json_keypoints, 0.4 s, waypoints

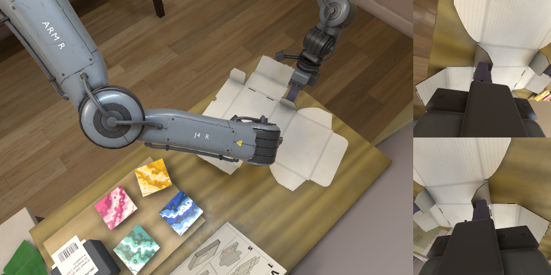R 484 -111 62, 0 30 -96, -1 -96 -30, 0. L 486 107 62, 0 -30 -95, 0 -95 30, 0. Base. Camera 525 -438 814, -25 33 -91, 84 53 -4
{"right": {"points": [484.1, -146.2, 176.7, 484.3, -101.2, 65.0, 484.1, -120.3, 59.1]}, "left": {"points": [486.5, 142.8, 176.0, 486.3, 97.0, 64.6, 486.4, 116.0, 58.6]}, "base": [0.0, 0.0, 0.000]}

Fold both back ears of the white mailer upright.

{"right": {"points": [483.1, -104.8, 144.0, 483.5, -62.8, 31.2, 483.4, -82.1, 25.8]}, "left": {"points": [485.0, 99.6, 144.0, 485.0, 57.3, 31.2, 485.1, 77.6, 25.6]}, "base": [0.0, 0.1, 0.000]}
